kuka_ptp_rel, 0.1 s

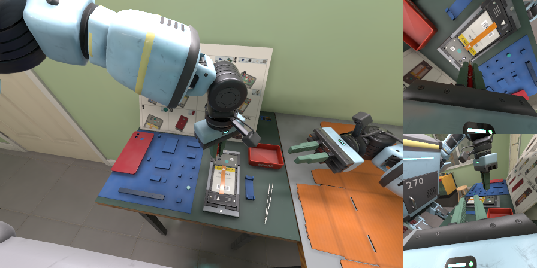R joints 88 54 -65 86 -19 81 -97, 477 -191 111, -32 95 0, 95 32 0, 20. L joints 149 9 -119 97 114 -64 113, 483 8 71, 0 0 -100, -60 80 0, 10. Torso joints 303. Base. Head 9 49. Camera 223 12 438, 65 10 -75, 15 -99 0

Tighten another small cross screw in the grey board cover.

R: PTP_REL {A1 -0.02, A2 -0.06, A3 -0.03, A4 -0.10, A5 -0.02, A6 0.03, A7 -0.03}
L: PTP_REL {A1 -1.27, A2 0.52, A3 1.26, A4 -0.23, A5 -1.07, A6 -1.19, A7 -11.13}
L: GRIP(0.0)
